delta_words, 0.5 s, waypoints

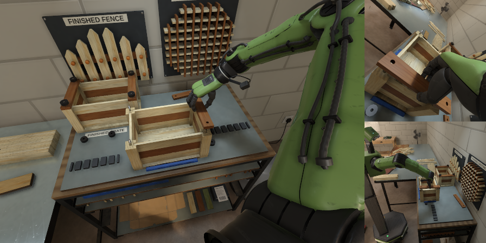R 70 460 511, -7 99 13, -98 -4 -21, 33, tips 15 21 125, 24 69 126, 6 70 126, -10 43 55. Base. Head -35 47. Camera 1521, 0 73 68, 100 0 0

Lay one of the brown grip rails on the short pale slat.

R left 2 down 16 near 1 tipaway 2 tipright 1 close 15t501514497i498493498m500495498r500500500 B500500499
